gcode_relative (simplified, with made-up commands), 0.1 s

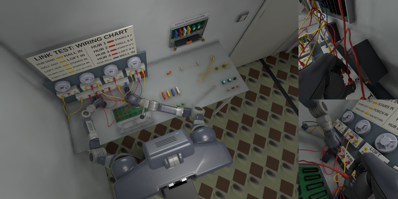R 542 89 135, 35 35 -87, 61 62 50, 1, tips 18 34 107, 19 55 108, 6 45 63, -10 43 56, -22 42 51. L 693 319 85, 90 7 -44, 5 97 26, 14, tips 15 -26 124, 15 -68 125, 7 -42 73, -10 -41 64, -21 -39 59. Base. Camera 17 76 1474, 34 -10 -93, -34 -94 -3

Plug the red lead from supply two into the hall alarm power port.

T1 G91 G1 X0.0 Y0.0 Z0.0 A0.0 B0.0 C0.0 S0.0
T2 G91 G1 X0.0 Y0.0 Z0.0 A0.0 B0.0 C0.0 S16.2
